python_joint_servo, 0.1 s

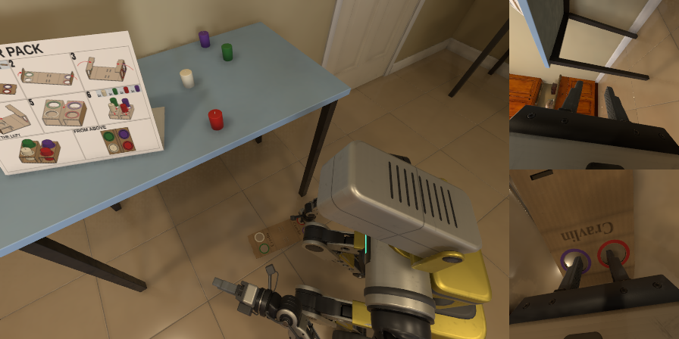R joints 2 24 -49 36 43 -26 155, 188 -320 12, 0 0 -100, 59 -80 0, 44. L joints -5 27 -25 135 -24 -49 133, 457 162 573, 98 -10 -15, -15 1 -99, 41. Torso joints 10. Base. Camera 317 249 1336, 16 -55 -82, -97 -25 -2
right.servo_j([0.043, 0.414, -0.851, 0.634, 0.745, -0.452, 2.700])
right.gripper.move(0.044)
left.servo_j([-0.087, 0.470, -0.432, 2.360, -0.426, -0.853, 2.328])
left.gripper.move(0.041)
torso.move(0.010)
base.move(0.000, 0.000, 0.000)

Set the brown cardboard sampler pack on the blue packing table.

right.servo_j([0.052, 0.401, -0.852, 0.604, 0.761, -0.441, 2.677])
